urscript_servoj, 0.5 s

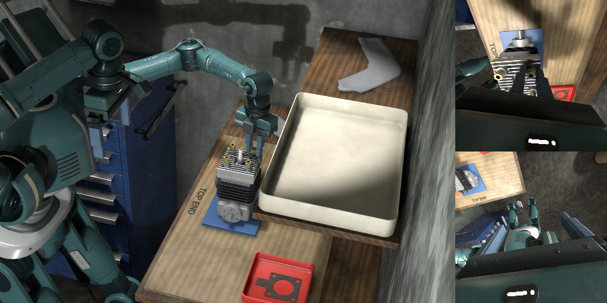R joints 164 32 -117 89 -31 110 -128, 311 -166 527, 0 0 -100, 0 -100 0, 110. L joints 98 51 -88 89 -85 97 -68, 504 286 220, 0 -1 -100, 96 -29 0, 22. Torso joints 423. Base. Camera 799 -1071 1240, -21 77 -60, 96 29 3
servoj([2.8610, 0.5612, -2.0453, 1.5549, -0.5362, 1.9187, -2.2270]) # right
rq_move(0) # right
servoj([1.7056, 0.8900, -1.5415, 1.5591, -1.4839, 1.6992, -1.1863]) # left
rq_move(205) # left
set_torso([0.423])
set_base([0.000, 0.000, 0.0000])

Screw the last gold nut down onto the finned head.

servoj([2.8617, 0.5585, -2.0444, 1.5474, -0.5350, 1.9239, -2.2287]) # right
servoj([1.7246, 0.8934, -1.5632, 1.5625, -1.4704, 1.6891, -0.9075]) # left
rq_move(255) # left
set_torso([0.421])
set_base([0.000, 0.000, 0.0001])
